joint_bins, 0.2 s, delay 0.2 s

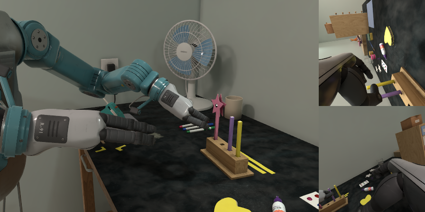R joints 39 19 -41 136 14 -65 90, 471 38 228, 18 89 -42, 98 -12 15, 96, tips 15 -12 123, 21 106 124, 4 106 125. L joints 15 58 -7 129 -156 54 159, 548 360 135, 63 50 -60, -65 75 -6, 7, tips 17 -31 106, 18 -64 108, 6 -43 74. Torso joints 205. Camera 685 -344 402, -33 90 -29, 94 35 0

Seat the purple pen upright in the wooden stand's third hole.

done
